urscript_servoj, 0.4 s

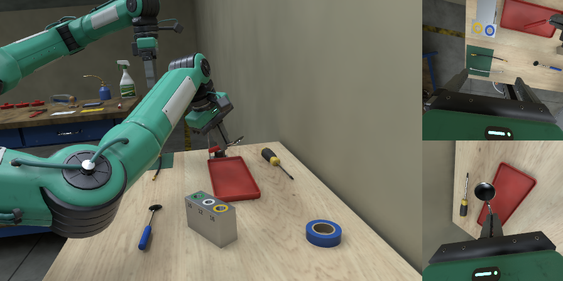R joints 68 -10 -59 68 -136 88 -62, 673 202 118, 34 26 -90, -74 -52 -43, 3. L joints 130 67 -114 111 109 -97 42, 498 384 272, 0 0 -100, 0 -100 0, 110. Torso joints 612. Camera 591 -562 353, 6 96 -28, 99 -9 -8
servoj([1.1927, -0.1692, -1.0327, 1.1928, -2.3817, 1.5390, -1.0863]) # right
rq_move(247) # right
servoj([2.2755, 1.1677, -1.9882, 1.9320, 1.8990, -1.7011, 0.7313]) # left
rq_move(0) # left
set_torso([0.612])

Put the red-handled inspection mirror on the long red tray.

servoj([1.1794, -0.2432, -0.9739, 1.0025, -2.3214, 1.4926, -0.9361]) # right
rq_move(254) # right
servoj([2.2745, 1.1682, -1.9886, 1.9329, 1.8984, -1.6997, 0.7315]) # left
set_torso([0.613])
